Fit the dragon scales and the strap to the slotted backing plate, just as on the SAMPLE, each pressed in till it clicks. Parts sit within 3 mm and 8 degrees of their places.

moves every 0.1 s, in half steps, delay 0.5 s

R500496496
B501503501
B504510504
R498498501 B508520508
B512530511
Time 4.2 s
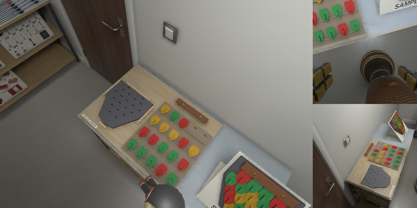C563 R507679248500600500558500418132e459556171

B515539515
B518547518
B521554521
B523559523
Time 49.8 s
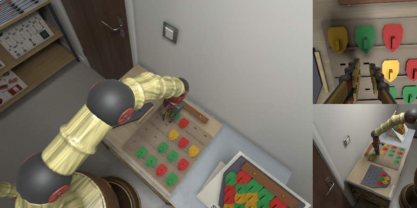C563 R529737350491599491575501434020e479600299

hold
hold
R498498501
hold
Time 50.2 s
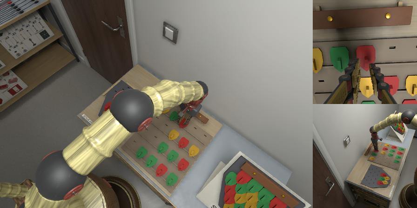C563 R545741348491599491575501434020e486608299

R498506501
R498514501500498500500
R498518501
R498514501500498500480
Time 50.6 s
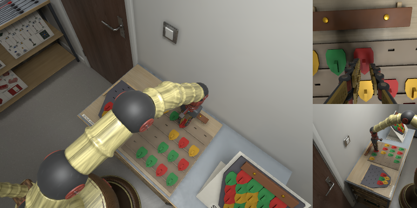C563 R545742348492599491575500434020e486608300

R497508499
R499502498
hold
hold
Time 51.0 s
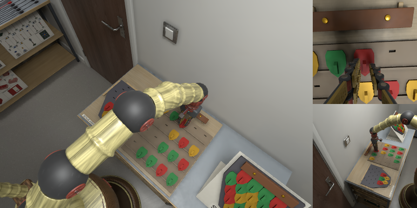C563 R545744348492599491575500434020e487610301

hold
hold
hold
hold
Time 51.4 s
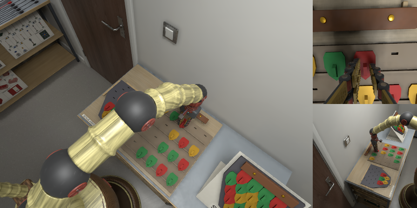C563 R545746348492599491576500435018e487611301

hold
hold
R497484499
R496468499
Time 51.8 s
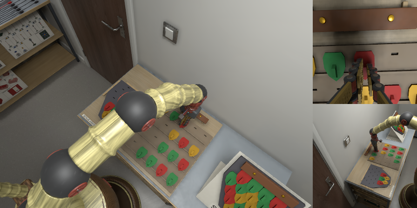C563 R545746348492599491576500435006e487611301

R480446504
R457440512
R426452524
R401474532
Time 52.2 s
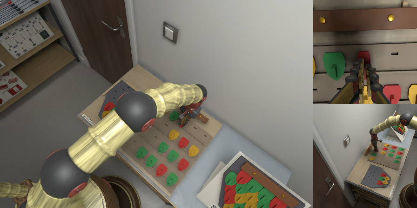C563 R545746348492599491576500435003e487611301

R390490535
R388496538
R388498536
R390496535501502502500
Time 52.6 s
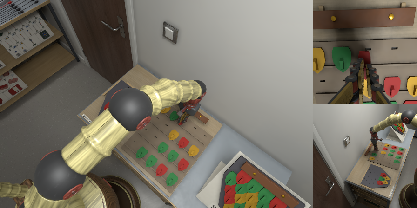C563 R539736350493599491576500435003e480602300

R390496535
R390496535
R390496535
R390498535
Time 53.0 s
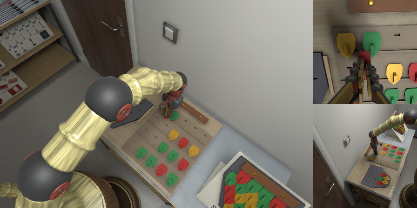C563 R514734360493599490576499435003e468596304

R390496535
R391498533
R391496535
R390496535
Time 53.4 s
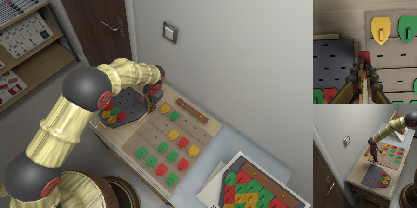C563 R493734367493599490575499434003e456593308

R390498537
R391502535503502501500
R401512532
R416522527
